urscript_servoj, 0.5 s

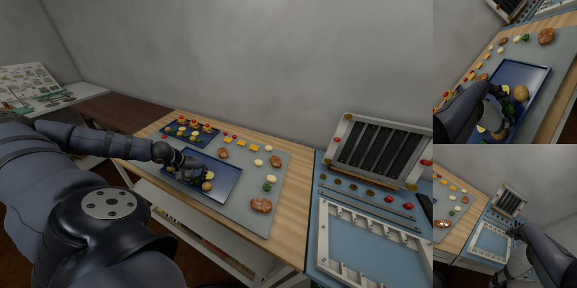R joints 130 51 -74 135 105 -102 86, 334 -152 369, 0 0 -100, 100 0 0, 96, tips 15 -12 123, 21 106 124, 4 106 125, -13 107 122, -28 104 102. L joints 52 105 -81 134 56 -29 32, 359 375 44, 0 0 -100, -96 27 0, 30, tips 15 -23 125, 24 -67 126, 7 -68 126, -10 -42 61, -22 -41 55. Torso joints 658. Base. Camera 115 56 560, 59 50 -63, 65 -76 0
servoj([2.2651, 0.8828, -1.2850, 2.3547, 1.8251, -1.7755, 1.5028]) # right
rq_move(0) # right
set_thumb([0.015, -0.012, 0.123]) # right
set_index([0.021, 0.106, 0.124]) # right
set_middle([0.004, 0.106, 0.125]) # right
set_ring([-0.013, 0.107, 0.122]) # right
set_little([-0.028, 0.104, 0.102]) # right
servoj([0.9057, 1.8341, -1.4106, 2.3302, 0.9801, -0.5099, 0.5570]) # left
rq_move(175) # left
set_thumb([0.015, -0.023, 0.125]) # left
set_index([0.024, -0.067, 0.126]) # left
set_middle([0.007, -0.068, 0.126]) # left
set_ring([-0.010, -0.042, 0.061]) # left
set_little([-0.022, -0.041, 0.055]) # left
set_torso([0.658])
set_base([0.000, 0.000, 0.0000])

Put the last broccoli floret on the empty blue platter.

servoj([0.9094, 1.8503, -1.3527, 2.3497, 1.0642, -0.5461, 0.5099]) # left
rq_move(112) # left
set_thumb([0.015, -0.012, 0.125]) # left
set_index([0.024, -0.081, 0.125]) # left
set_middle([0.007, -0.081, 0.126]) # left
set_ring([-0.010, -0.042, 0.063]) # left
set_little([-0.022, -0.041, 0.057]) # left
set_base([0.000, 0.000, -0.0001])
